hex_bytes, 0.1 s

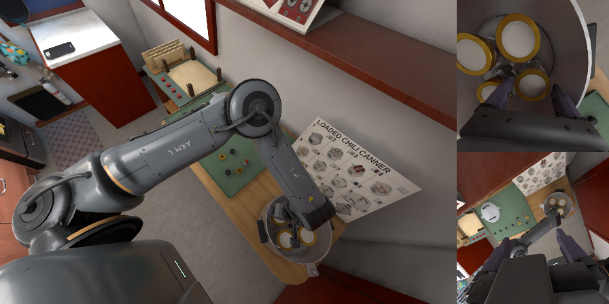R 220 44 126, 5 98 19, 41 16 -90, 94. L 213 678 49, 0 100 0, -96 0 28, 77. Base. Head 47 63. Camera 790, 0 89 46, 100 0 0

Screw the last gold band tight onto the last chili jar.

8008008008008008000008017FD7F28008017032EE800800800800800
